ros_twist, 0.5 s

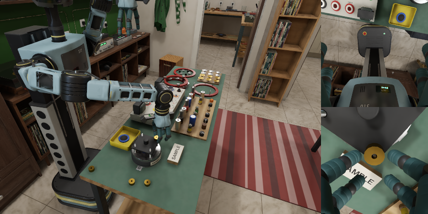R 601 -199 105, 0 0 -100, -49 87 0, 31, tips 18 -23 131, 19 24 131, -19 21 130, -19 -21 130. L 412 0 510, 0 0 -100, 0 -100 0, 112, tips 19 66 131, 19 -66 131, -19 -66 131, -19 66 131. Base. Camera 702 -811 680, -14 82 -56, 98 19 3

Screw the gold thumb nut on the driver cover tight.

right_twist: {linear: {x: -0.038, y: 0.010, z: 0.001}, angular: {x: 0.01, y: 0.00, z: 2.23}}
right_gripper: {position: 0.030}
right_thumb: {thumb_x: 0.000, thumb_y: 0.000, thumb_z: 0.000}
right_index: {index_x: 0.000, index_y: 0.000, index_z: 0.000}
right_middle: {middle_x: 0.000, middle_y: 0.002, middle_z: 0.001}
right_ring: {ring_x: 0.000, ring_y: 0.000, ring_z: 0.000}
left_twist: {linear: {x: 0.000, y: 0.000, z: 0.000}, angular: {x: 0.00, y: 0.00, z: 0.00}}
left_gripper: {position: 0.112}
left_thumb: {thumb_x: 0.000, thumb_y: 0.000, thumb_z: 0.000}
left_index: {index_x: 0.000, index_y: 0.000, index_z: 0.000}
left_middle: {middle_x: 0.000, middle_y: 0.000, middle_z: 0.000}
left_ring: {ring_x: 0.000, ring_y: 0.000, ring_z: 0.000}
cmd_vel: {linear: {x: 0.000, y: 0.000}, angular: {z: 0.000}}
